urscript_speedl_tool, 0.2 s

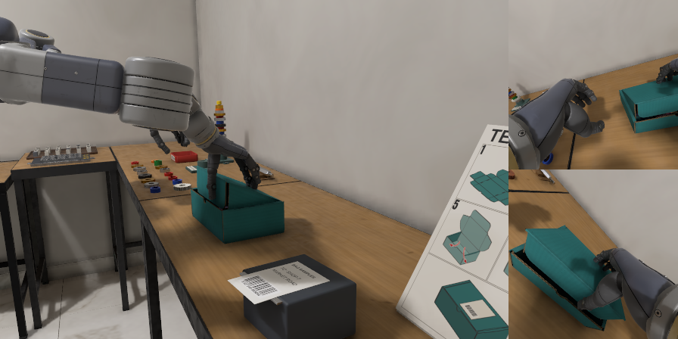R -61 237 976, 6 100 4, 80 -7 60, 90, tips 16 -2 125, 21 103 124, 3 102 123, -13 94 122, -28 95 107. L -215 157 1161, 42 90 -15, -78 27 -56, 45, tips 15 -17 125, 21 -77 125, 4 -77 126, -13 -77 122, -28 -79 110. Base. Camera 1095, -1 20 98, 100 3 0

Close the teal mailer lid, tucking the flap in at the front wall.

speedl(in_tool([0.000, 0.000, 0.000, 0.00, 0.00, 0.00]), a=5) # right
rq_move(0) # right
set_thumb([-0.011, -0.058, -0.016]) # right
set_index([0.000, 0.000, 0.000]) # right
set_middle([0.000, 0.000, 0.000]) # right
set_ring([0.000, 0.000, 0.000]) # right
set_little([0.000, 0.000, 0.000]) # right
speedl(in_tool([0.000, 0.000, 0.000, 0.00, 0.00, 0.00]), a=5) # left
rq_move(136) # left
set_thumb([0.000, 0.000, 0.000]) # left
set_index([0.000, 0.000, 0.000]) # left
set_middle([0.000, 0.000, 0.000]) # left
set_ring([0.000, 0.000, 0.000]) # left
set_little([0.000, 0.000, 0.000]) # left
set_base([0.000, 0.000, 0.00])
